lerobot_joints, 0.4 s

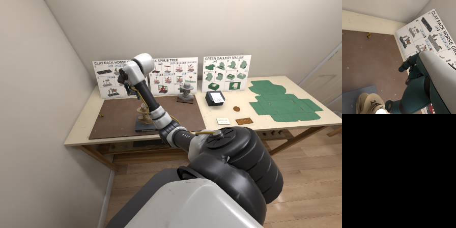R joints 37 11 108 17 -107 0, 539 -260 276, 0 3 -100, 99 13 0, 43, tips 15 8 125, 15 89 126, 6 43 74, -10 40 66, -21 39 59. Torso joints 446. Base. Head -45 50. Camera 46 -59 694, 45 -45 -77, -71 -71 0
{"j1.pos": 36.6, "j2.pos": 10.6, "j3.pos": 108.0, "j4.pos": 17.5, "j5.pos": -107.1, "j6.pos": 0.2, "grip.pos": 44, "thumb_x.pos": 15.3, "thumb_y.pos": 8.5, "thumb_z.pos": 124.7, "index_x.pos": 15.4, "index_y.pos": 89.2, "index_z.pos": 125.9, "middle_x.pos": 6.5, "middle_y.pos": 43.2, "middle_z.pos": 74.0, "ring_x.pos": -9.9, "ring_y.pos": 40.3, "ring_z.pos": 65.6, "little_x.pos": -21.1, "little_y.pos": 38.9, "little_z.pos": 59.3, "t1.pos": 446.1, "forward.pos": 0.0, "left.pos": 0.0, "turn_left.pos": 0.0, "pan.pos": -45.1, "tilt.pos": 49.9}

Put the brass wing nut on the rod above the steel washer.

{"j1.pos": 41.3, "j2.pos": -0.1, "j3.pos": 88.4, "j4.pos": -3.6, "j5.pos": -93.0, "j6.pos": 8.2, "grip.pos": 21, "thumb_x.pos": 15.3, "thumb_y.pos": 24.5, "thumb_z.pos": 124.7, "index_x.pos": 15.4, "index_y.pos": 71.1, "index_z.pos": 126.0, "middle_x.pos": 6.5, "middle_y.pos": 43.2, "middle_z.pos": 74.1, "ring_x.pos": -10.0, "ring_y.pos": 40.4, "ring_z.pos": 65.8, "little_x.pos": -20.8, "little_y.pos": 38.9, "little_z.pos": 59.3, "t1.pos": 446.0, "forward.pos": 0.1, "left.pos": 0.0, "turn_left.pos": 0.0, "pan.pos": -45.0, "tilt.pos": 49.9}
